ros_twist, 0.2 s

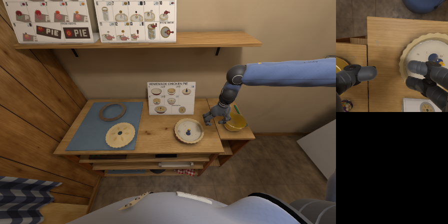R 586 -319 203, 1 -1 -100, -1 100 -1, 48, tips 0 -36 159, 15 34 160, -15 35 161. Base. Head 0 49. Camera 134 -8 836, 66 0 -75, 0 -100 0

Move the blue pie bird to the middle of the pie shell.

twist: {linear: {x: -0.038, y: 0.228, z: -0.030}, angular: {x: 0.00, y: 0.00, z: 0.00}}
gripper: {position: 0.048}
thumb: {thumb_x: 0.000, thumb_y: 0.000, thumb_z: 0.000}
index: {index_x: 0.000, index_y: 0.000, index_z: 0.000}
middle: {middle_x: 0.000, middle_y: 0.000, middle_z: 0.000}
cmd_vel: {linear: {x: 0.000, y: 0.000}, angular: {z: 0.00}}
head: {pan: 0.00, tilt: 0.00}
